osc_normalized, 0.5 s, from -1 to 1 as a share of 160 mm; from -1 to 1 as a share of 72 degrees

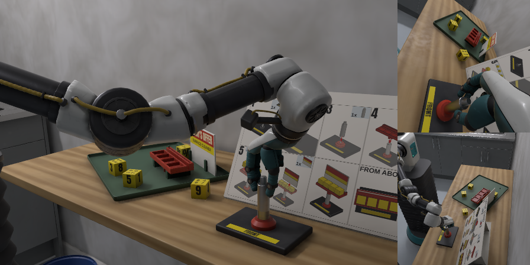R 497 -504 102, 0 0 -100, 42 91 0, 25, tips 15 27 124, 24 67 126, 6 67 125, -10 41 66, -21 40 59. Base. Camera -182 -928 424, 73 64 -25, 65 -76 -4

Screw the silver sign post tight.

[-0.003, -0.007, -0.004, -0.007, 0.003, -0.407, 0.91, 0.004, 0.039, -0.010, -0.007, -0.029, -0.005, 0.000, -0.020, -0.003, 0.000, 0.000, 0.000, 0.000, 0.000, 0.000, 0.000, 0.000, 0.000]
